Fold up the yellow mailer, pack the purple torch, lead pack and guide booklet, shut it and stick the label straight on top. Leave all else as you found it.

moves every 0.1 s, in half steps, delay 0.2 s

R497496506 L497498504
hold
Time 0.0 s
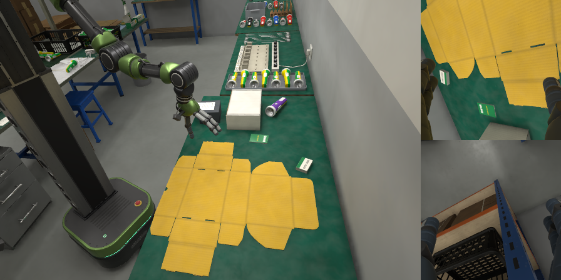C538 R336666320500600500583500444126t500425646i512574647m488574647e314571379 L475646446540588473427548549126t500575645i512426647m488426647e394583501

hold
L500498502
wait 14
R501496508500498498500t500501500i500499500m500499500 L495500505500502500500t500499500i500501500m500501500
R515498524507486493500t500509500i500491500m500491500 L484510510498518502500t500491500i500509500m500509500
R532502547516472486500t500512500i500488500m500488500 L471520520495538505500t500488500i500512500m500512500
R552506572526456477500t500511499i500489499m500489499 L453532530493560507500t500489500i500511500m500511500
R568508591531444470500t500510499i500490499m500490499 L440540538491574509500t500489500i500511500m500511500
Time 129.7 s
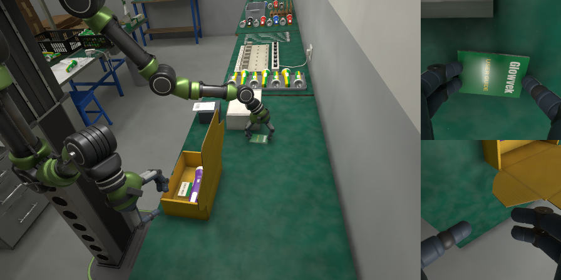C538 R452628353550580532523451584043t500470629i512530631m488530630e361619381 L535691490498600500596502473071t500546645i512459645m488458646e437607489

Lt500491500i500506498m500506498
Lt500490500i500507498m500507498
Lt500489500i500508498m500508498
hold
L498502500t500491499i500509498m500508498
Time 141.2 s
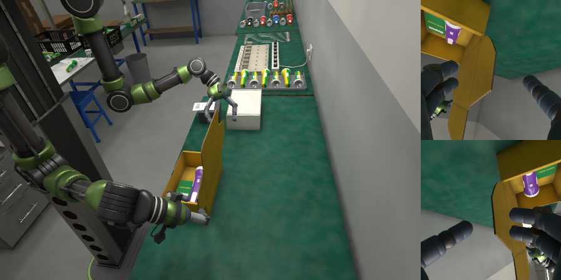C538 R471645360535572560416495554039t500471629i512528631m488528631e364620381 L494644464506570428598508517080t500549646i512452647m488452647e390620485

hold
L498500500
hold
R499502506t500505500i500495500m500495500 L500500498t500495499i500504499m500505499
R500506516500502500500 L503500496
R502514531498504498500t500505500i500495500m500495500 L501502492500500498500t500495497i500505497m500505497
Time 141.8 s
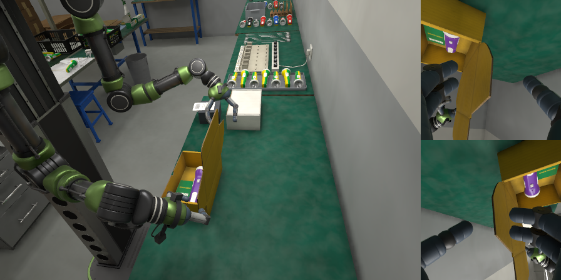C538 R471646360535572560416496554039t500471629i512528631m488528631e364620381 L494646465506572431599504513080t500549646i512452647m488452647e390620485

R508518542t500505500i500495500m500495500 L499504490t500494493i500506493m500506493
R512520544t500505500i500495500m500495500 L498504488t500495493i500505493m500505493
R514518542500500500500t500505500i500495500m500495500 L498504488t500495493i500504493m500505493
R511514534t500505500i500495500m500495500 L498504488t500495493i500504493m500504493
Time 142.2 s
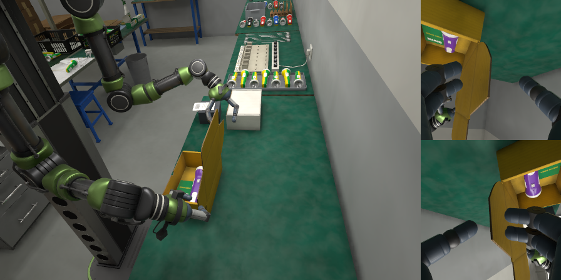C538 R472647364536572559417496555028t500477629i512522631m488522631e362619382 L495646464506572431599504513066t500543642i512459643m488459643e390620485

Rt500505500i500495500m500495500 L496506485t500495493i500505493m500504493
R501504510t500505500i500495500m500495500 L496506485t500495494i500505494m500504494
Rt500505500i500495500m500495500 L496506483t500495497i500505497m500505497
Rt500505500i500495500m500495500 L496506483t500495499i500505499m500505499
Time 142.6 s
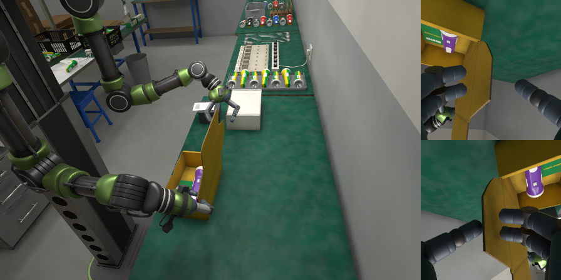C538 R474650370536572559417496555016t500484629i512516631m488516631e360619381 L495647462506572431599504513053t500535633i512466634m488466634e389620485

Rt500505500i500495500m500495500 L496506483m500505500
Rt500501500i500495500m500499500 L496506483t500494500i500506500m500505500
Rt500499500i500495500 L496506483t500494500i500505500m500505500
Rt500501500i500497500m500498499 L494506485t500494500i500506500m500505500
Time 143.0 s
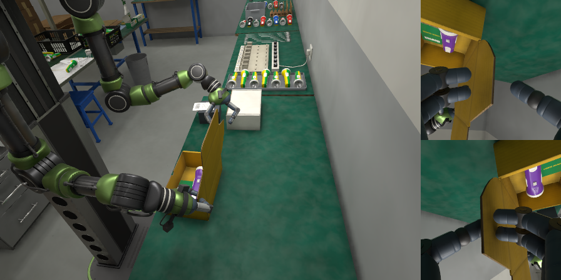C538 R474650370536572559417496555005t500489630i512511631m488512631e360619381 L494648459506572431599504513041t500530630i512471631m488471631e388620485

Rt500504498i500499499m500496498 L496506485t500494500i500506500m500505500
Rt500507496i500498497m500495497 L496504487t500494500i500506500m500505500
Rt500508495i500497497m500493496 L496504487t500494500i500506500m500505500
L495504489t500494500i500506500m500505500
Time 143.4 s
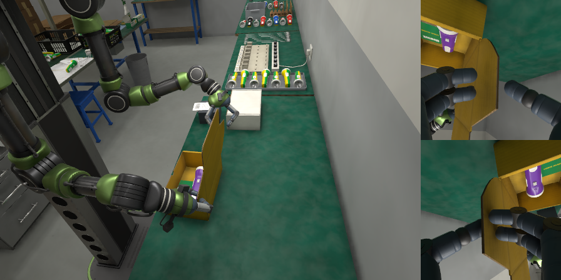C538 R474650370536572560417496555003t500489630i512506631m488512631e360619381 L494649456506572431599504513028t500523630i512478631m488477631e388620485

L497504490t500494500i500506500m500505500
Rm500493497 L497502492t500494500i500506500m500505500
Rt500506497i500496498 Lt500494500i500506500m500505500
Lt500494500i500506500m500505500
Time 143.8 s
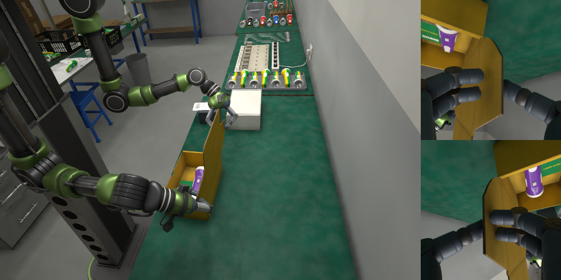C538 R474650371536572560417496555001t500491629i512507630m488511631e360619381 L494650454506572431599504513014t500515630i512485631m488483631e387620485

Lt500494500i500506500m500505500
Lt500500499i500506500m500501500
Lt500498497i500501498m500502498
Lt500495495i500502497m500504497
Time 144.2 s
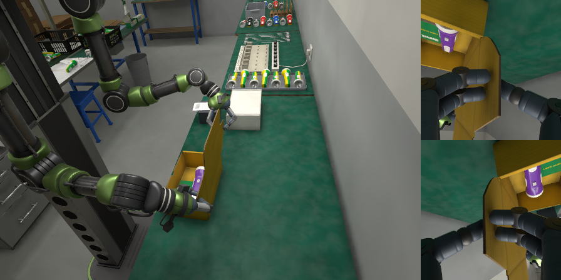C538 R474650371536572560416496555001t500491629i512507630m488511631e360619381 L494650454506572431599504513002t500509630i512492631m488488631e387620485

Lt500492494i500503496m500505497
R496498501500506500500 L494498501500496500500t500493496
R487498504500514502500 L483496504500486502500i500504498
R478498509499524504500 L471496504502474502500
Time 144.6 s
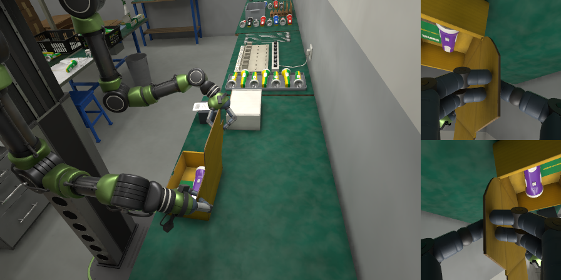C538 R474650371536572560417496555001t500491629i512507630m488511631e360619381 L494650454506572431599504513001t500509629i512492630m488488630e387620485

R470496514499534504500 L464496501504462503500
R465496521499542504500 L456496496504456503500
R461496529498548502500 L451496491504452501500
R462496537496552499500 L450496483502448498500
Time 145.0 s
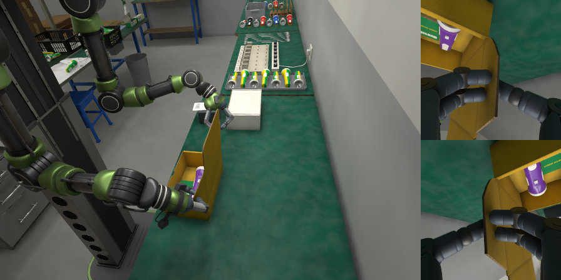C538 R472650371541573555423495564001t500491629i512507630m488511631e355619383 L491650454513572432597505524000t500508629i512493630m488489630e380620485

R465496543496554497500 L449496476503446496500
R471498548496554497500 L452496469503444496500
R478498553497556495500 L455498463503444494500i500504498m500501500
R486498553495554493500m500498498 L462498458501446492500
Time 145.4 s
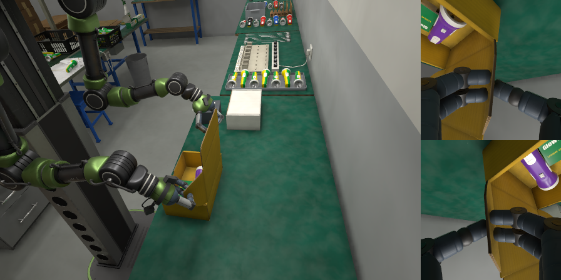C538 R466650376553574541444495582000t500491629i512507630m488508630e341615381 L483650452531574440586505550000t500508628i512492630m488491629e366617489

R493498551495552491500 L470498457501448490500t500495498m500501499
R497498546495546489500i500494496m500499499 L477498460500456488500i500507496
R500500542496536487500 L481500463498464488500
R495506536494524483500 L480506473497476481500
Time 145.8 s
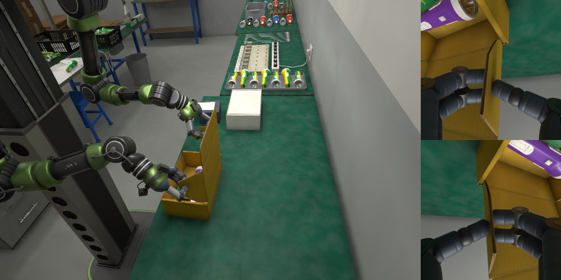C538 R463650384564574522470497595000t500492628i512508630m488507629e338614369 L477650446549574453567503574000t500508628i512490632m488492629e362615500

R484514526494514473500 L474514482494488473500
R473522518491506464500 L469522493493496463500
R466528513490500458500 L464528501490500456500
R464534511489498454500 L463534505489502452500
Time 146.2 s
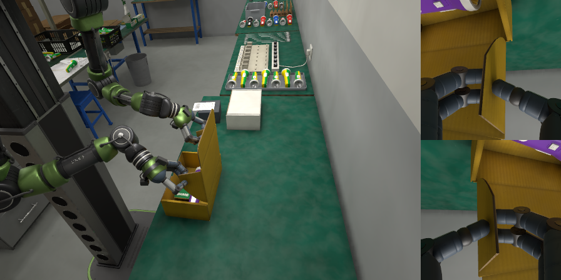C538 R462651389573567508487502599000t500491629i512510631m488506629e343614362 L474651442563567461554499584001t500509629i512489632m488493628e366614507

R465540507489498450500 L463540507489504450500
R465546505488498446500 L465548507490504446500
R469552506486498443500t500505497m500499499 L469552508488504442500
R471556506484496441500 L473556508489504440500
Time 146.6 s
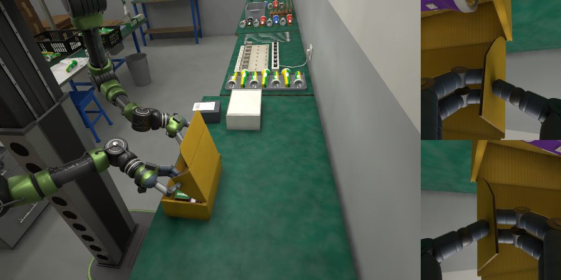C538 R457655390588548504490510599000t500491629i512510631m488506629e341612352 L469655444578547459551490585001t500509629i512490632m488493628e365611517

R475556502483494439500 L477560507489506438500i500509494
R482548501485494449500 L481550505491506448500
R490530503491496466500 L488534500495506467500
hold
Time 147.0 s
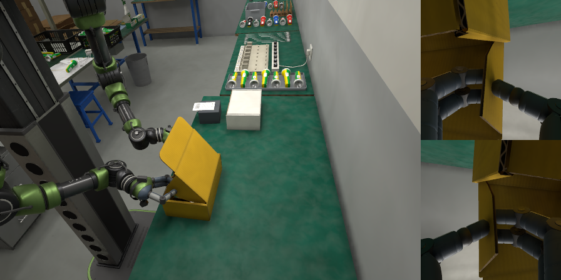C538 R452663390598518502495521598000t500491628i512510631m488506628e348613350 L464663446588517456547479586000t500508629i512490631m488493628e371612519

hold
Rt500504499i500493496m500499500
R500502502496500499500
hold
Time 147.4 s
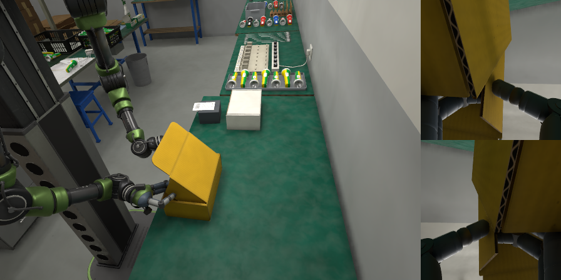C538 R451666391600503504496524597000t500491629i512509631m488506628e352615353 L463666446589503454545475586000t500509629i512490631m488493628e374614515

R500502500
Rt500504498i500495497
Rt500501499i500498499
R500500500t500499500i500501500m500501500
Rt500498500i500502500m500503500
Rt500497500i500504500m500504500
Rt500496500i500505499m500505500 Lt500495498i500508495
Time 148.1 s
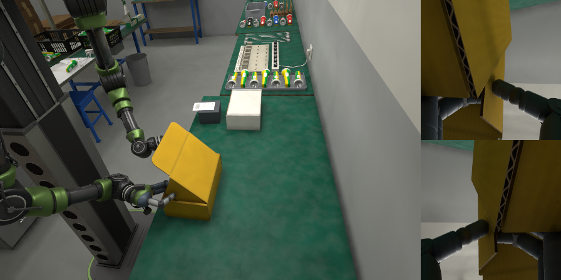C538 R450666391600503504495524597001t500490629i512510631m488506628e352615353 L463666446589503454546475586001t500509629i512490631m488493628e374614515

Rt500487500i500514499m500513501
Rt500480499i500522499m500520502 L500504500502500498500
R500504500t500473509i500535508m500526511
Rt500478515i500542514m500527517
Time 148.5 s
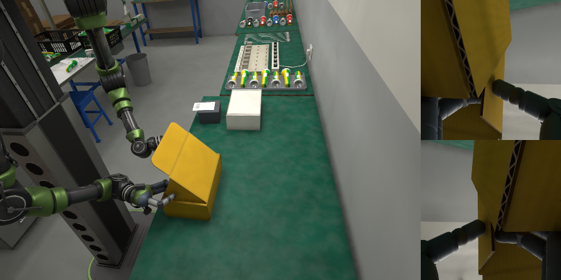C538 R450666391600503504495525597012t500483630i512514630m488512629e352615353 L463666446589504454546476586001t500509629i512490631m488493628e374614515

Ri500537512
Rt500493507i500526505m500510506
Rt500496503i500514501m500504502
Ri500505501
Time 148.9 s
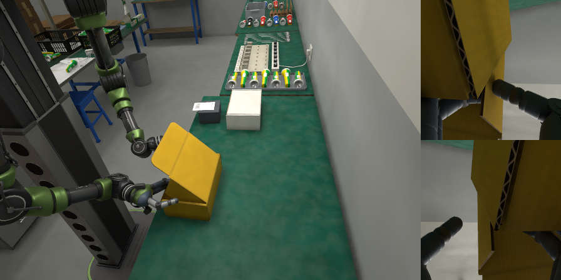C538 R451666391600503504495525597077t500455643i512554644m488544645e352615353 L463666446589504454546475586001t500509629i512490631m488493628e374614515

Ri500499501
R498504498498498502500i500495501
R496504497497492504500i500492500
R488502496499482508500i500491500
R478500499499472510500i500491499
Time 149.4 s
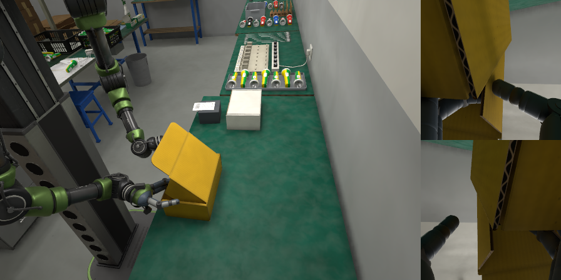C538 R450666391600504504495525597086t500451645i512562647m488548647e352615353 L463666446589503454546476586001t500509629i512490631m488493628e374614515

R457498502498464514500i500493499
R439496505500460516500i500494499
R424494509500460516500
R422490507498464514500i500497500
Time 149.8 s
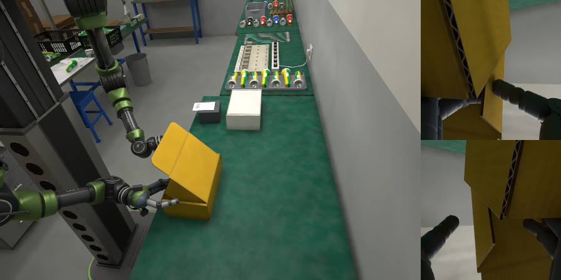C538 R448666391598509517481524595081t500451645i512551647m488548647e346612347 L463666446589503454546476586000t500509629i512490631m488493628e374614515

R444478484498482514500i500499500
R470462453496504514500
R493448420493528519500
R506440400492548525500
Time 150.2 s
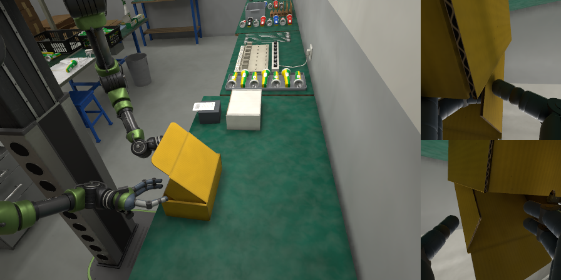C538 R436664392592517535461522590079t500451645i512547646m488548647e345604331 L463666446589503454545475586000t500509629i512490631m488493628e374614515

R519442394493562533500
R531448397496568542500
R543458409503570549500
R554466421510566554500
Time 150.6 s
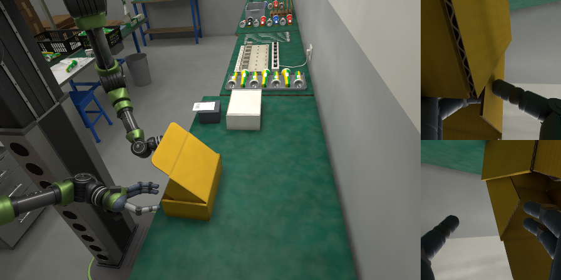C538 R436656378594531514478522595079t500451645i512547646m488548647e331598332 L463666446589503454546475586001t500509629i512490631m488493628e374614515

R566472437520558559500
R576476450529546565500
R589478472537528568500 L500504498
R596482492540508571500
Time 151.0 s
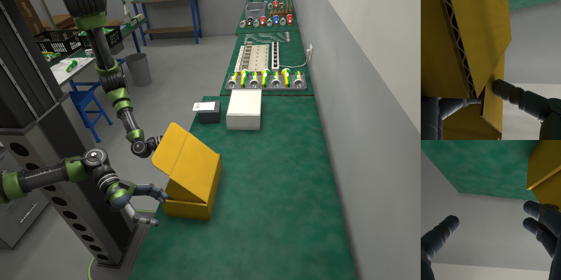C538 R444651363580557482510516598079t500451645i512547646m488548647e324605355 L463666446589503454545475586000t500509629i512490631m488493628e374614515

R599486512542484571500
R598492524541466569500
R592496536537452564500
R583500542536444560500
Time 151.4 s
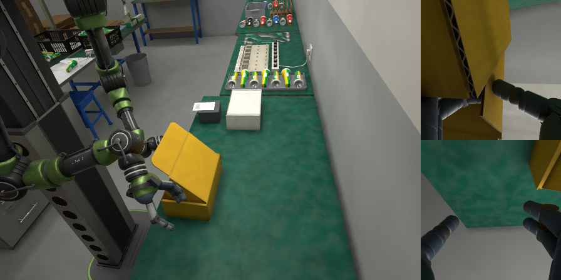C538 R458649361551586490517501599079t500451645i512547646m488548647e348617374 L463666446589503454545476586000t500509629i512490631m488493628e374614515

R574502547532438555500 Li500509494
R564506550533434551500
R557506553532432547500
R550508556530432545500
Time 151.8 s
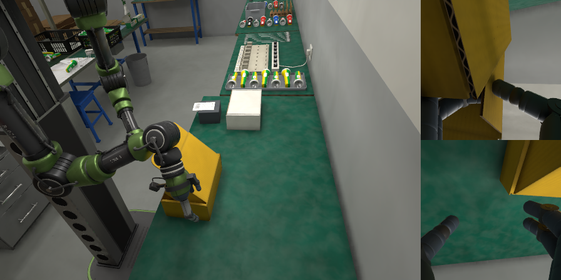C538 R471649368517597519491482598079t500451645i512547646m488548647e379620376 L463666446589503454545476586000t500509629i512490631m488493628e374614515

R544508559530430543500
R539510564530428541500
R532514569531428539500
R528518575531428539500
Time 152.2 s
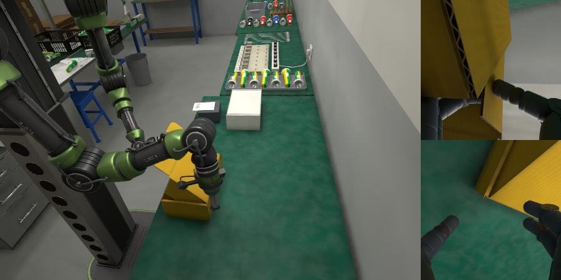C538 R479651378480592535463460584079t500451645i512547646m488548647e401615376 L463666446589503454545476586000t500509629i512490631m488493628e374614515

R521522580531428537500
R516524585531428535500
R507526588530432531500
R501528587530438527500
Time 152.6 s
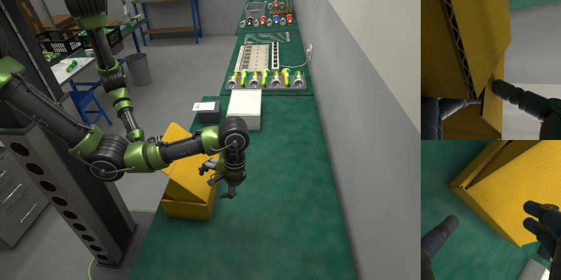C538 R484653390446577534446437556079t500451645i512547646m488548647e419607378 L463666446589503454545476586000t500509629i512490631m488493628e374614515

R492526582529448524500
R486526571523458520500
R479534549517472511500
R476544529
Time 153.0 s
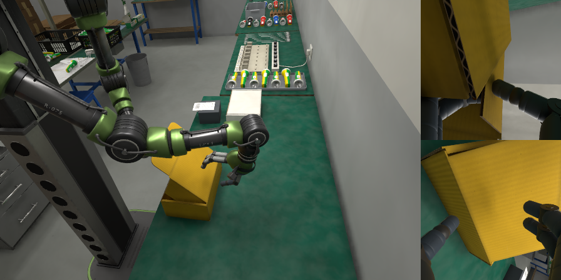C538 R484657404423561522444421523079t500451645i512547646m488548647e432597385 L463666446589503454545476586000t500509629i512490631m488493628e374614515

R472544512503496496500 Lt500496499i500509493
R473536504499500494500
R480522501499500494500
hold
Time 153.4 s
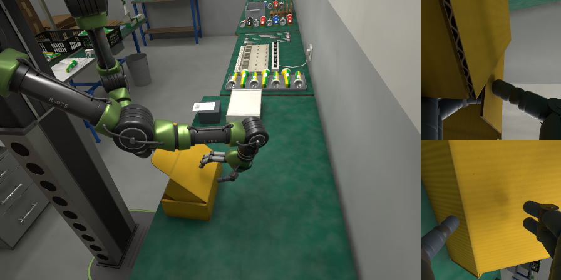C538 R481664410418555516446417511079t500451645i512547646m488548647e435594388 L463666446589503454545476586000t500509629i512490631m488493628e374614515

R494504499500500498500
hold
hold
hold
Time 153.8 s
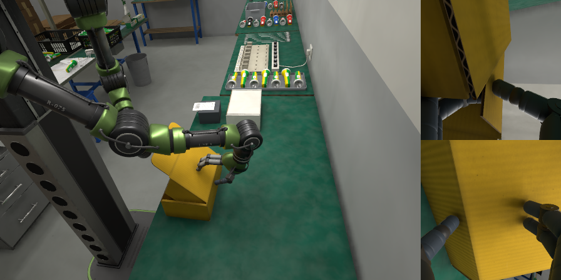C538 R479666411420558515443418511079t500451645i512547646m488548647e431597388 L463666446589503454545476586000t500509629i512490631m488493628e374614515

hold
hold
R497498495
hold
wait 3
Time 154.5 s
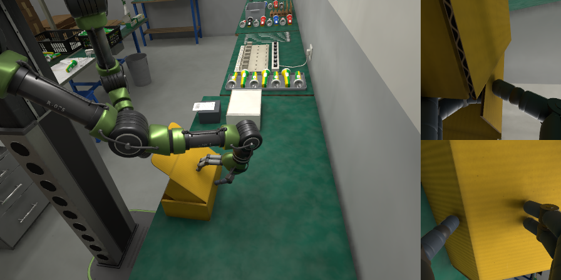C538 R478667410420558516443418511079t500451645i512547646m488548647e431597388 L463666446589503454545476586000t500509629i512490631m488493628e374614515

Lt500498499i500505497
Lt500501500i500501500
Lt500502500i500499500m500498500
Lt500503500i500497500m500497500
Lt500504500i500496499m500495500
Lt500509500i500491499m500491501
L498502500t500518500i500480500m500483502
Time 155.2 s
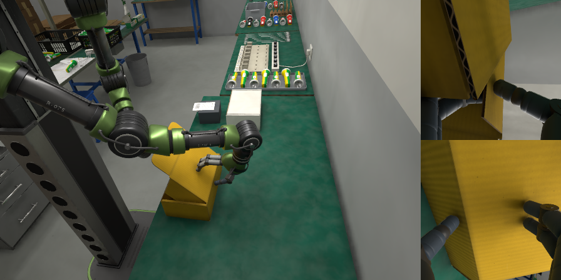C538 R478667410420558516443418511079t500451645i512547646m488548647e431598388 L463666446589504454546475586004t500511629i512490631m488491628e374614515

Lt500521502i500475502m500479505
Lt500514502i500473501m500485503
Rm500499500 Li500478500m500491501
Li500484499
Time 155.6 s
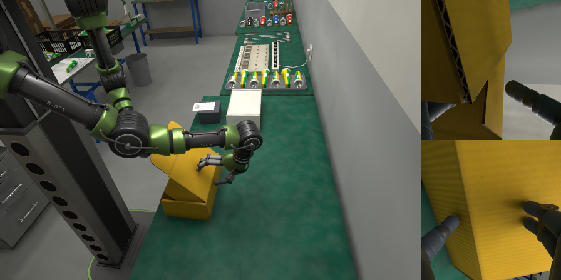C538 R479667410420558516443418511079t500451645i512547646m488548647e431597388 L463666446588504453546476585035t500528630i512476631m488476631e374614515

Li500491499
Rm500498500 L498504500502500498500i500497500
L496502499502504498500i500501501
L492502503502512502500i500504501
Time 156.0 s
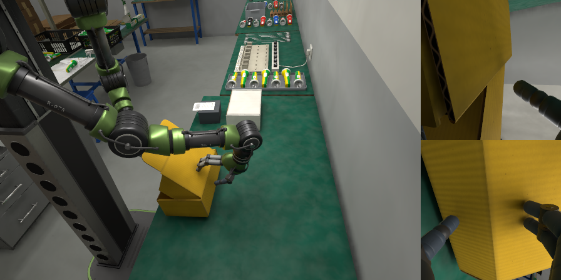C538 R478667410420558516443418511079t500451645i512547646m488548647e431598388 L463666446588504453546476585056t500534631i512455631m488467632e374614516

L485500506503522507500i500506501
L468498512505532509500i500506501
L447496517506538511500i500506500
L428494520508540513500i500505500
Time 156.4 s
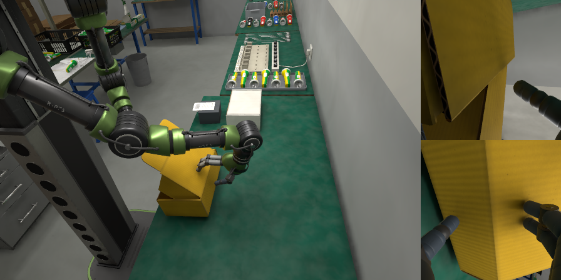C538 R479667410420558516443418511079t500451645i512547646m488547647e431598388 L463666445586506448551476582054t500534631i512459632m488467632e371613517

L418492520508540513500
Rm500501500 L421496517510534516500i500503500
L432504512515524520500
L441506506518514527500
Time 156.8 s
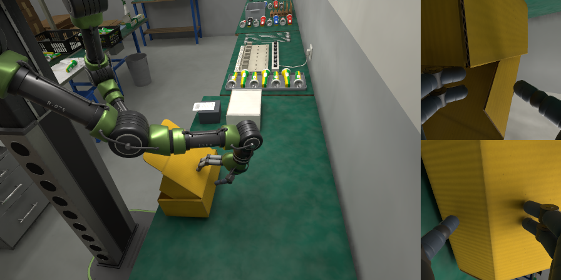C538 R479666410420558516444418511078t500451645i512547646m488546646e431597388 L453665448572513432569478569051t500534631i512465632m488467632e356606523

L445506502517510535500
R496502499499500494500m500501500 L446502498514508542500
R490502501496500483500m500502501 L444498496509508550500
R484502502496500475500 L441492491504504557500
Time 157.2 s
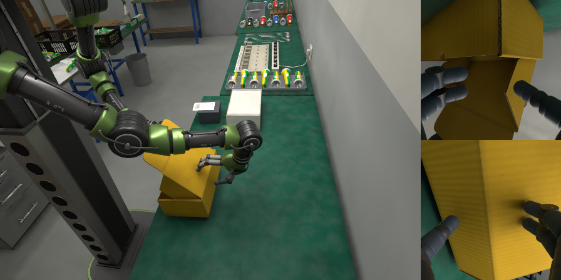C538 R478666410420558516443418511078t500451645i512547646m488547646e431597388 L443666450561528426579483559050t500534631i512467633m488467632e351599531

R480502501494500471500i500501501 L437484487501500563500
R480502499494500471500 L430476480504498567500
R482506499494500471500 L421470474510498572500
R484508500494500471500m500499500 L410462465520504572500
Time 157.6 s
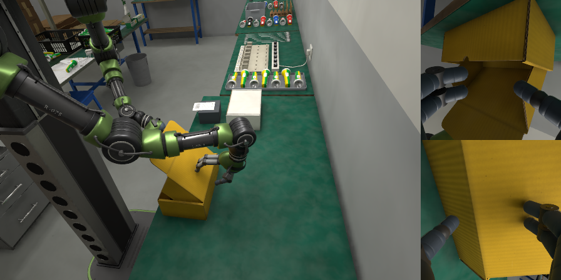C538 R478667410426566515435425513080t500451645i512547646m488549647e423603387 L434665449548547426582505557050t500534631i512467633m488467632e364592547

R484508500494500471500 L401454455530516569500
R486508500496500475500i500499500m500498500 L401446447540534556500
L411444447545552539500
Rm500497500 L429450449545566521500
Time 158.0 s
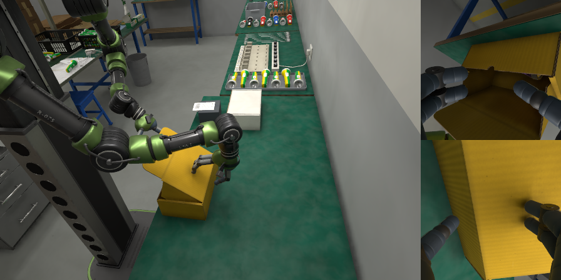C538 R476668411438577512424436515081t500451645i512549647m488550647e413609386 L421660445526568431575531558050t500534631i512467633m488467632e373591552

R496502499499498496500 L448458452543574508500
Ri500499500m500497500 L466464457538578500500
Ri500498500 L475468460535580493500
R496502497 L481470465532578490500
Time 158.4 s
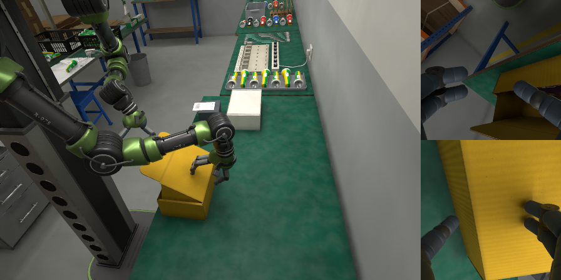C538 R475668411443581512421441516080t500451645i512548647m488549647e409611386 L408653437494585447586531540050t500534631i512467633m488467632e376600543

Rm500496500 L485474467530576490500
L488478474525570492500
L491482477521562493500
L494486483515546494500
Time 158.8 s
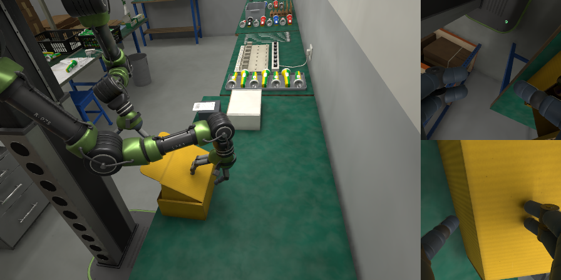C538 R475668411443581511420442516080t500451645i512548646m488548646e409611386 L404648431479593470597523505050t500534631i512467633m488467632e380609529

hold
L497496495504512499500
hold
hold
